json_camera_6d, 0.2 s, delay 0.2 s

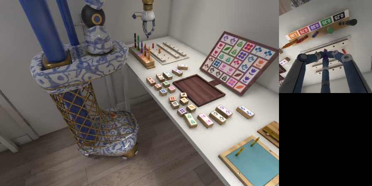R 58 -418 1010, 3 75 66, 41 -62 68, 7, tips 0 -11 144, 10 6 144, -10 6 144. Base. Camera 1312, -2 -76 -65
{"arm": {"position": [0.058, -0.418, 1.010], "rotation": [-0.913, -0.250, 0.322, 0.407, -0.615, 0.675], "gripper": 0.007, "thumb": [0.000, -0.011, 0.144], "index": [0.010, 0.006, 0.144], "middle": [-0.010, 0.006, 0.144]}, "base": [0.000, 0.000, 0.000]}

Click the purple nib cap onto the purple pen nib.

{"arm": {"position": [0.016, -0.411, 0.961], "rotation": [-0.942, -0.207, 0.264, 0.335, -0.622, 0.708], "gripper": 0.023, "thumb": [0.000, 0.013, 0.129], "index": [-0.020, -0.012, 0.118], "middle": [0.019, -0.011, 0.119]}, "base": [0.000, 0.000, 0.000]}
